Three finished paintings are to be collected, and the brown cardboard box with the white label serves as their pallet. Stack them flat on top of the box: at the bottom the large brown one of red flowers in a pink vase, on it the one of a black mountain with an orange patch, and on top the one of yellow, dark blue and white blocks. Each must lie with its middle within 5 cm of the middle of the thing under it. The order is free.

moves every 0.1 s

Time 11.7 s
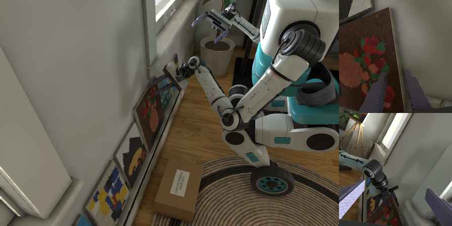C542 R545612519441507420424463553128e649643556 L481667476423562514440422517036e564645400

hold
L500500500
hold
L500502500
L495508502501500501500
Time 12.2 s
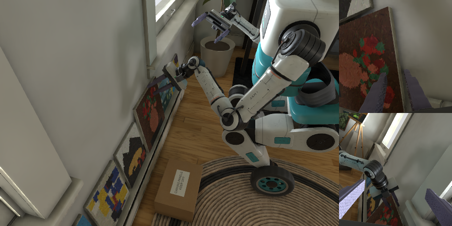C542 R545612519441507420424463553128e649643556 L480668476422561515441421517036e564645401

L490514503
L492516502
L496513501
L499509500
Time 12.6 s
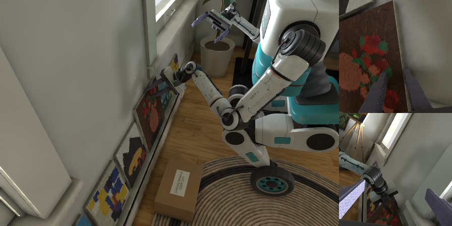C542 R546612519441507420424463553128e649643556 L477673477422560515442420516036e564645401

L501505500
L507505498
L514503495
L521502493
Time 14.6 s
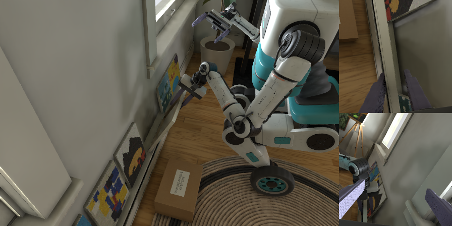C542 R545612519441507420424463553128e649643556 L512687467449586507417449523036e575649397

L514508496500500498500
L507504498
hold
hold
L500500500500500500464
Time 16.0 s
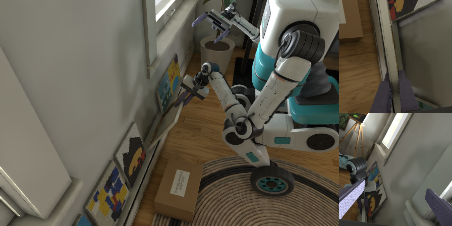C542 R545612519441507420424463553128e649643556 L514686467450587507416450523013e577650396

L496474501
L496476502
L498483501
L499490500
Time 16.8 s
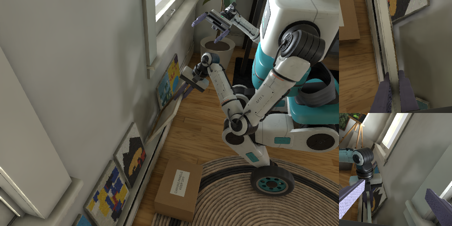C542 R545612519441507420424463553128e649643556 L513676467450586507417450523013e573649399

L514495496
L523492494
L528491490
L524496479498504499500
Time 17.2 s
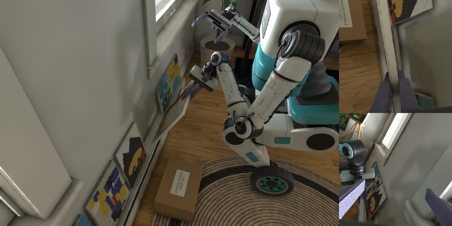C542 R545612519441507420424463553128e649643556 L523673463450586507417450524013e577650396

L516503467495507498500
L508507456492508498500
L504507449490509500500
L499506446488509502500
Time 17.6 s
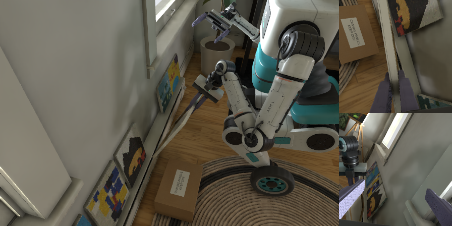C542 R545612519441507420424463553128e649643556 L527676443453588504420455541013e580646378

L494504446486508504500
L491503445485507506500
L490502445484507507500
L489501445482507508500
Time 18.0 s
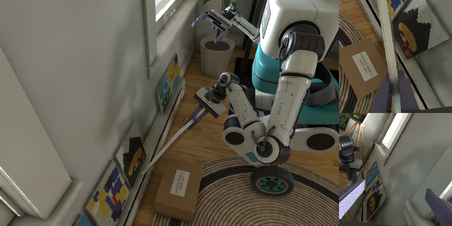C542 R545612519441507420424463553128e649643556 L523678420445583490430461559013e581635357

L490499445480508509500
L493499445478510509500
L497499446476512509500
L503501450474515508500
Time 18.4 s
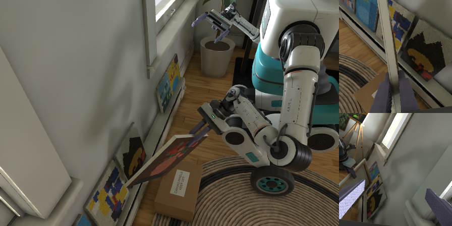C542 R545612519441507420424463553128e649643556 L520678396431568475447476581013e583620342

L510504456473517506500
L515508464474518503500
L518511471474519501500
L519515477474520500500
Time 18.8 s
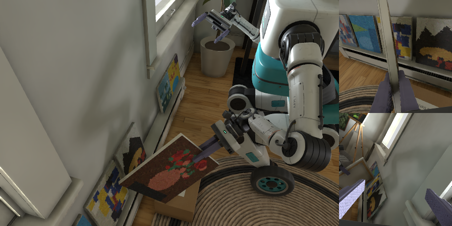C542 R545612519441507420424463553128e649643556 L527682381420554473474510596013e585608335

L520518482475520499500
L520520486476520499500
L518521490476521498500
L516523493476521498500
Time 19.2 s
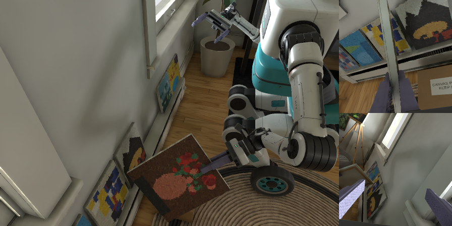C542 R545612519441507420424463553128e649643556 L535691376414547482506545589013e588607334

L513523494476521499500
L511524496476522500500
L507525498476522500500
L504527500477522501500
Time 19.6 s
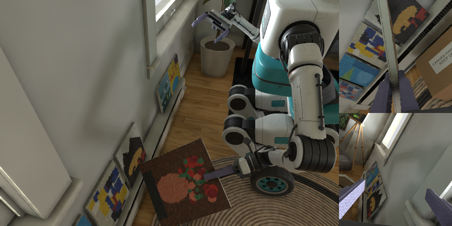C542 R545612519441507420424463553128e649643556 L539702374410544496533573560013e590610335

L501528503478522503500
L498530507478522504500
L495531511479523505500
L494534517481524507500
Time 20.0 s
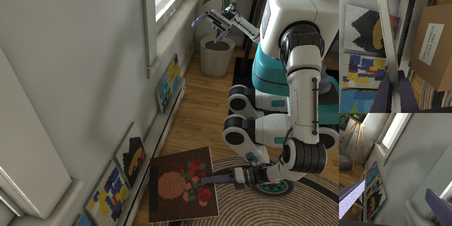C542 R545612519441507420424463553128e649643556 L538716378410540516542589519013e591618339

L494535522484523508500
L496532525488519507500
L499526524492515505500
L501519520496511504500
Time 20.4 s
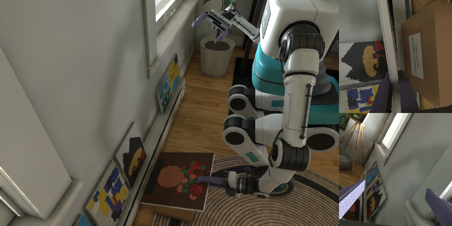C542 R545612519441507420424463553128e649643556 L537729389414536536536593493013e591631349

L501513515499507503500
L501506508500503502500
hold
L500499500500500501500
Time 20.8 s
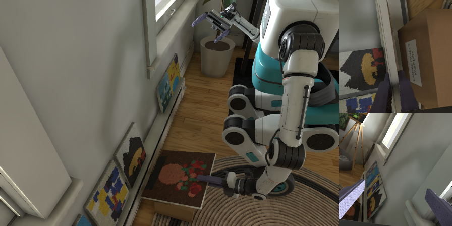C542 R545612519441507420424463553128e649643556 L537732392415535540534594491013e591635354

hold
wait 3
L499498499
hold
L500499500501500502500
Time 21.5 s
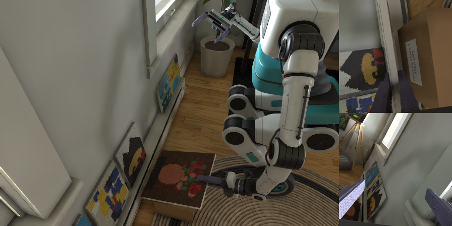C542 R545612519441507420424463553128e649643556 L537732392415535540534594491013e591634353

hold
hold
L500504498
L500509497501499501500
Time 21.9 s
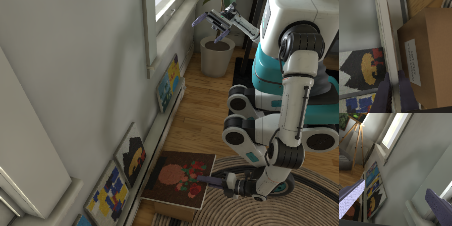C542 R545612519441507420424463553128e649643556 L537734391415534540533594491013e591636355

L500509499
L500506500500499500539
hold
hold
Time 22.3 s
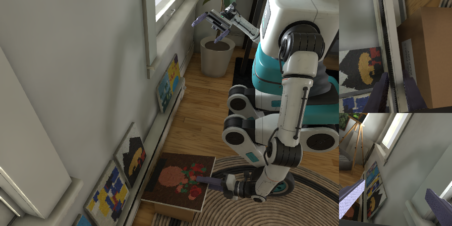C542 R545612519441507420424463553128e649643556 L537736391415534539533594492039e592638358

hold
hold
hold
L501501499
L502502498499500497500
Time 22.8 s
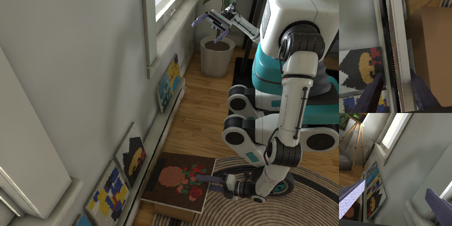C542 R545612519441507420424463553128e649643556 L537736391414534539533594492052e592639358

L504504498498500494500
L509513496498500491500
L514523495498500490500
L515526493497500490500
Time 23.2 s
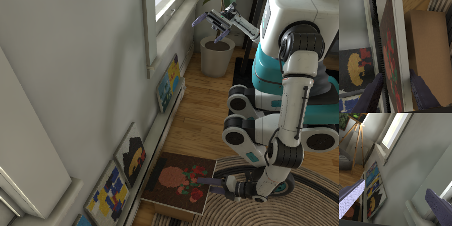C542 R545612519441507420424463553128e649643556 L541742390419544538544589489052e592637356

L515524494497500490500
L512520495497500491500
L509516496498500493500
L505511496499500495500
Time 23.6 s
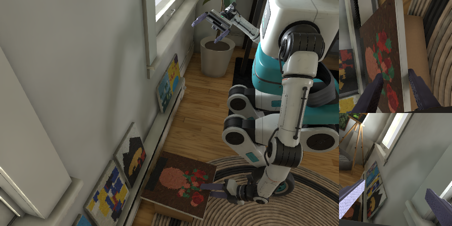C542 R545612519441507420424463553128e649643556 L546751387425556536555583486052e592638358

L505505497499500497500
L512494494
L519486490
L514489493
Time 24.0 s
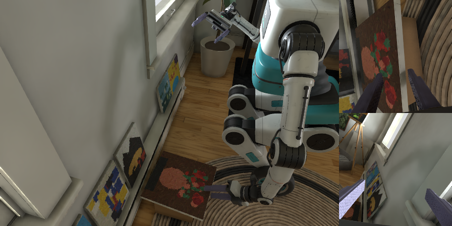C542 R545612519441507420424463553128e649643556 L551749385427558536557581485052e593635354

L505496498
hold
hold
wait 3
L500501500
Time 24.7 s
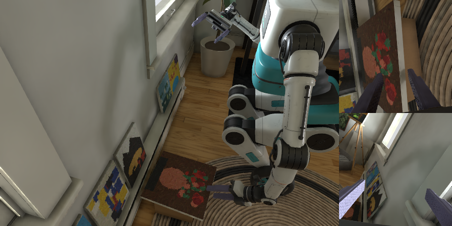C542 R545612519441507420424463553128e649643556 L553748384427558536557581485052e594635353

hold
hold
hold
L503490499500501499500
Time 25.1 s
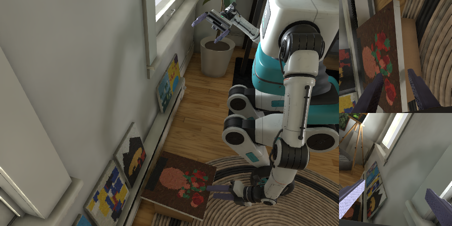C542 R545612519441507420424463553128e649643556 L553748384427558536557581485052e594635353

L504480498500501497500
L496472499499501496500
L484468503500501496500
L470469507500502496500
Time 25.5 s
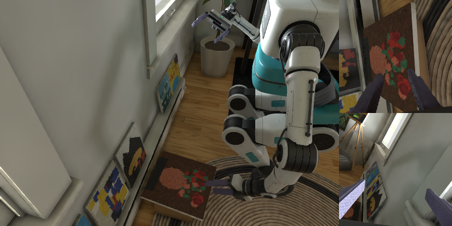C542 R545612519441507420424463553128e649643556 L549736384431563536562577484052e589623343

L460474511500502495484
L455480513500502495500e476477492
L452484514500502495500
L451487513500502495500
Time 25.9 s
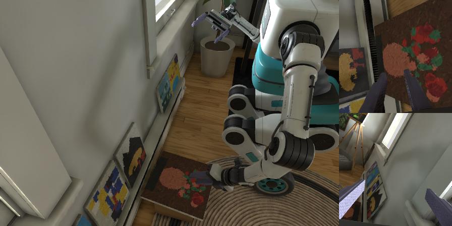C542 R545612519441507420424463553128e649643556 L529727390437568538567572481036e580612338

L451488512500502496500
L451488512500502496500
L450487511500502496500
L451484511501502496500
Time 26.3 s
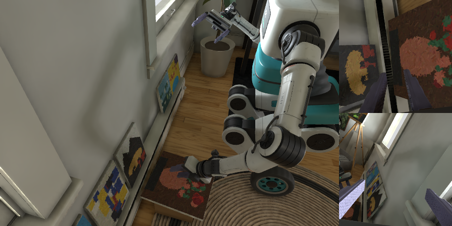C542 R545612519441507420424463553128e649643556 L507722395443572540571568480036e573609339

L453481512501501497500
L455476512
L458471513
L461466513499499501500
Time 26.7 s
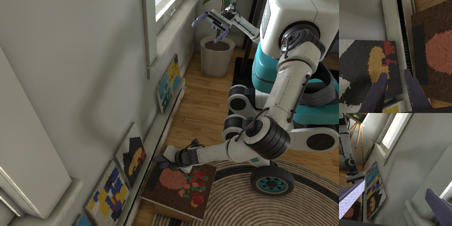C542 R545612519441507420424463553128e649643556 L488711400444573540572567480036e563604342

L465463513499497503500
L467459514498496506500
L470458515497495507500
L470457516496493508500
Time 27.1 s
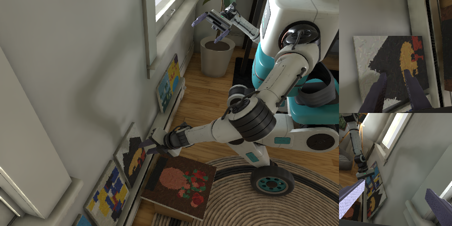C542 R545612519441507420424463553128e649643556 L474693407436569534567572482036e552592346

L471460515495492509500
L475470512495491509500
L480481509495491507500
L485492506495493505500
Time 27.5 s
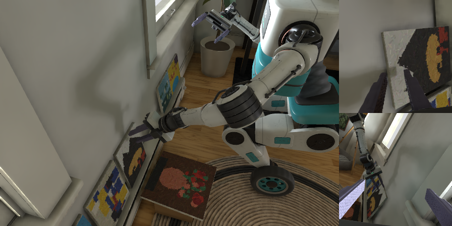C542 R545612519441507420424463553128e649643556 L464681411425563520561578484036e545587351

L489499503496495503500
L495503500498497502500
L498501500499498501500
hold
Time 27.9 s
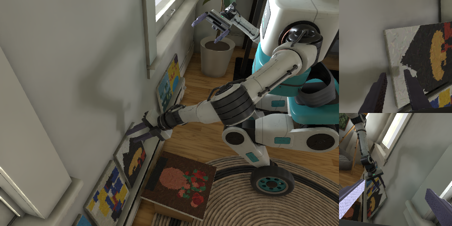C542 R545612519441507420424463553128e649643556 L462682412423562514560579484036e542588355

hold
L494507501500501500500
L489514503
L492516503
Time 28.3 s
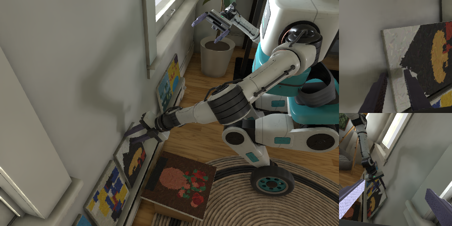C542 R545612519441507420424463553128e649643556 L459686413423562515560579483036e540590357

L497513501
L499509500
L500504500
L506503498500500500500
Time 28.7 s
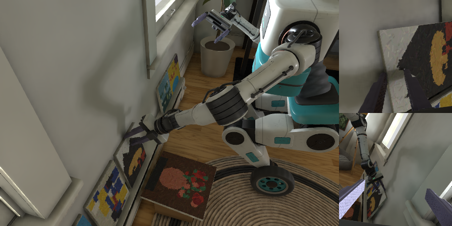C542 R545612519441507420424463553128e649643556 L459688413422561515559579483037e540593359

L512502496
L516501495
L519501494
L522501493
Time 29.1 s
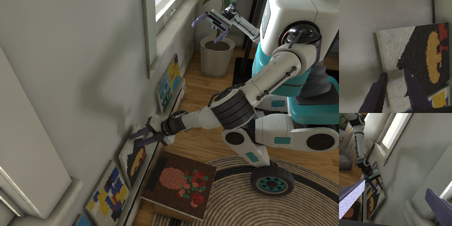C542 R545612519441507420424463553128e649643556 L466688411422561515559579483037e543593355

L523501493
L521502493
L519502494
L515497495
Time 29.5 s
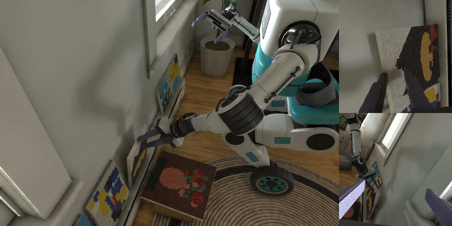C542 R545612519441507420424463553128e649643556 L475688408422561515559579483036e547592351

L510494496
L510503496499500497500
L514517496498500493500
L519529495497500490500
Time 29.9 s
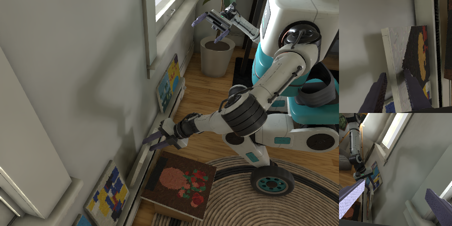C542 R545612519441507420424463553128e649643556 L480692406427566514564575482036e548591349

L522534494497500489500
L525530492497500491500
L526522492498500494500
L522516494499500497500
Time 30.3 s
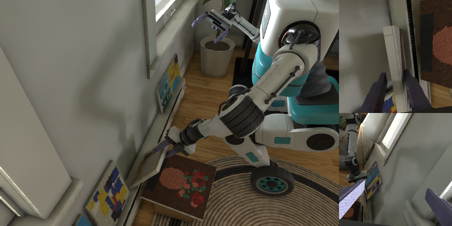C542 R545612519441507420424463553128e649643556 L491704403435575512572566479036e548594350

L516512496
L508506498
hold
hold
L500500500500500500464
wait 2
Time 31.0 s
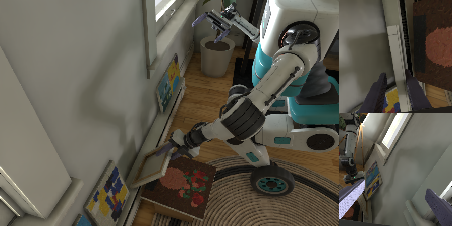C542 R545612519441507420424463553128e649643556 L494706402435575511572566479036e548596350

hold
hold
hold
L499498500
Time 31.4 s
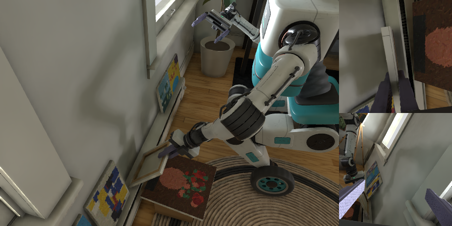C542 R545612519441507420424463553128e649643556 L494706402435575511573566479013e548596350

L498493500
L498486501
L497479501
L496474500
